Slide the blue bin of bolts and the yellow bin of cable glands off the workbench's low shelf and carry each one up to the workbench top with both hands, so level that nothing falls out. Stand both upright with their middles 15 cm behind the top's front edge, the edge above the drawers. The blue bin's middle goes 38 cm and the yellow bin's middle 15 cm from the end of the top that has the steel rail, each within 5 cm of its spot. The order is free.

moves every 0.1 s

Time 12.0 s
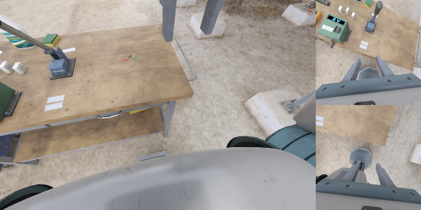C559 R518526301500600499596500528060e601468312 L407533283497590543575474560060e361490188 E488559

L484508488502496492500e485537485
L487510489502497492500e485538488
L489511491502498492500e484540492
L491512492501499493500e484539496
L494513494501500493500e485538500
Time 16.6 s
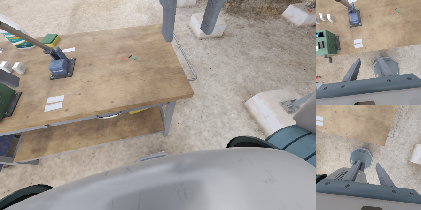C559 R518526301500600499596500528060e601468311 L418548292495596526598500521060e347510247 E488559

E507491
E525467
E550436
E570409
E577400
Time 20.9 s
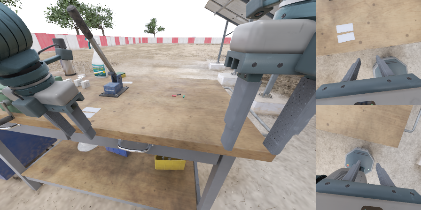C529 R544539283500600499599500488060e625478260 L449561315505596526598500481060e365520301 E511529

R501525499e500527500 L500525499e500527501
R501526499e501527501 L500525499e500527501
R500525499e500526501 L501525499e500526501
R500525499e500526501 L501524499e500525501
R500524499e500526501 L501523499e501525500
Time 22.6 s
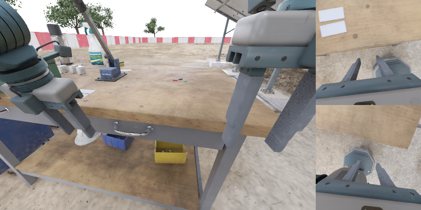C529 R544537283500600499599500488060e624479260 L448559315505596526598500481060e365521301 E511529

R500512499e500514501 L501512499e500513500
R501517499e500518500 L500516499e500518500
R501522499e500523500 L500521499e500522500
R501526499e501526501 L500525499e500526501
R500530499e501528503 L501529499e500528501
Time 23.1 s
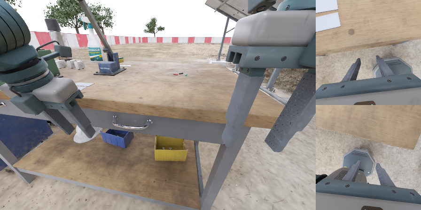C529 R544537283500600499599500488060e624479260 L448559315505596526598500481060e365521301 E511529

R500530499e501528503 L501530499e500529501
R500530499e501528502 L501529499e500529501
R501527499e501527501 L500527499e500528501
R501526499e501526501 L500525499e500526501
R501523499e501525501 L500524499e500525500
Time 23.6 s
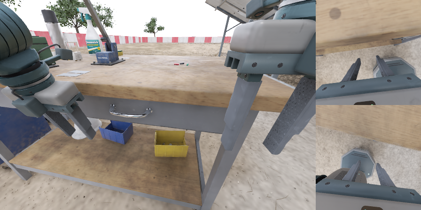C529 R544539283500600499599500488060e625480260 L449561315505596526598500481060e365523301 E511529

R500524499e500525501 L501524499e500525500
R500523499e500526500 L501523499e500525500
R500525499e500527500 L500525499e501526501
R501526499e501527501 L500526499e500527501
R501526499e501526501 L500525499e500526501
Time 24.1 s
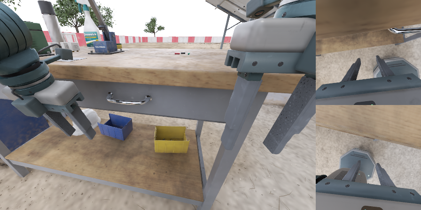C529 R544539283500600499599500488060e625479260 L448561315505596526598500481060e365522301 E511529

R501525499e501526501 L501524499e500525501
R500524499e500526501 L501523499e500525500
R500525499e500527501 L500525499e500526500
R500525499e500526500 L500524500e500526500
R500526499e500526501 L500525500e500527501
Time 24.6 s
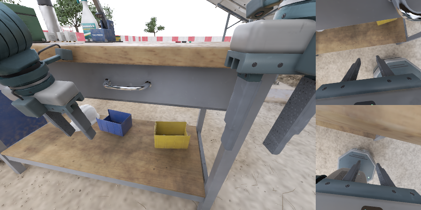C529 R544539283500600499599500488060e625479260 L448561315505596526598500481060e365522301 E511529

R500524499e500526500 L501524499e501526501
R501525499e500527501 L501525499e501527501
R501525499e501527501 L500525499e500527501
R501526499e501526501 L500525499e500526500
R500525500e500526501 L500525499e500525500
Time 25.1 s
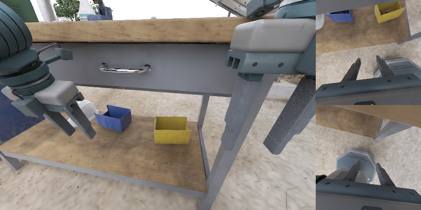C529 R544539283500600499599500488060e625479260 L448561315505596526598500481060e365522301 E511529

R500524500e500526500 L501524499e500525500
R500524499e500527500 L501524500e500526501
R500526499e500527500 L500525500e500527501
R500526499e501527501 L500526499e500527501
R501525499e500526501 L500525499e500526500
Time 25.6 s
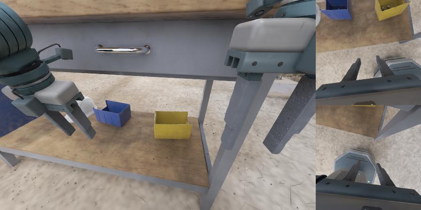C529 R544539283500600499599500488060e625479260 L448560315505596526598500481060e365522301 E511529

R501525499e501526501 L501524499e500525501
R501523499e500525500 L500522499e501524500
R500520500e499524499 L500519500e501523500
R500515500e499520499 L500515500e501519500
R500510499e499514499 L501510500e501513501
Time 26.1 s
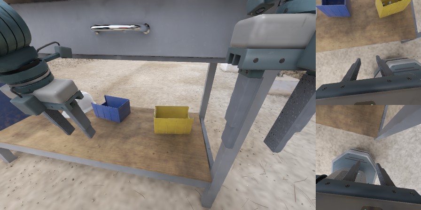C529 R544537283500600499599500488060e624479260 L448559315505597526598500481060e365521301 E511529

L501505499
hold
hold
hold
R495504501501501500500 L499507503
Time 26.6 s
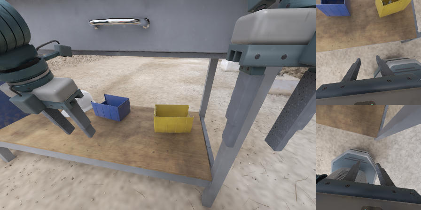C529 R544537283500600499599500488060e624479260 L449559315505596526598500481060e365521301 E511529

R488507502502502500500 L498515507500499500500
R479512504503504500500 L497526514501498500500
R472516505505505500500e475488509 L497535520502497500500
R467521507506506499500e469485509 L501541530503497500500
R466524508506507499500e465484509 L507543539503496499500
